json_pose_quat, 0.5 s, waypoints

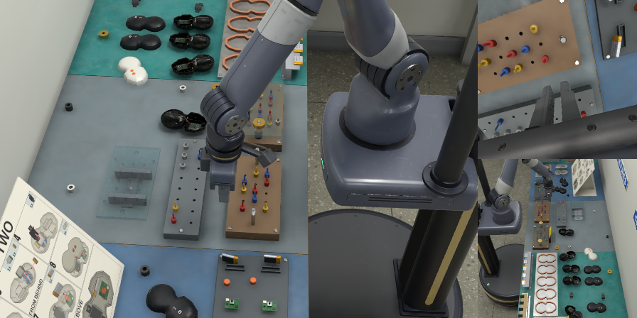R 378 193 890, 1 0 -100, 2 100 0, 13. Base. Camera 313 1020 1902, 3 -67 -74, -100 -5 0
{"arm": {"position": [0.378, 0.193, 0.890], "rotation": [0.007, 0.010, 1.000, 0.002], "gripper": 0.013}, "base": [0.000, 0.000, 0.000]}

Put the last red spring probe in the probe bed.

{"arm": {"position": [0.476, 0.218, 0.880], "rotation": [0.006, 0.010, 1.000, 0.001]}}
